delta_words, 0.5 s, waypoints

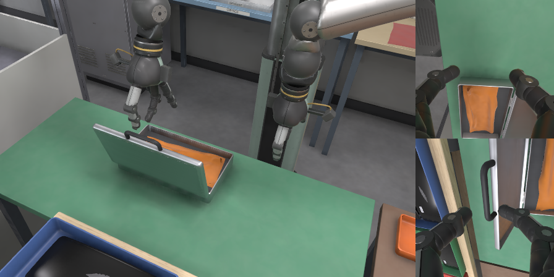R -132 515 631, -12 95 -27, 42 30 86, 30, tips 0 -25 145, 23 102 130, 0 24 147, -23 102 129. L 198 595 642, 0 100 0, -43 0 -90, 59, tips 0 39 145, 23 -103 129, 0 -38 147, -23 -103 129. Base. Camera 799, 2 67 74, 100 -3 0

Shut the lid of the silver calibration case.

R left 2 down 26 near 6 ccw 1 close 20t500510497i500499501m500484495r500499501 L right 0 open 1t500500500i500500500m500500500r500500500 B500500500
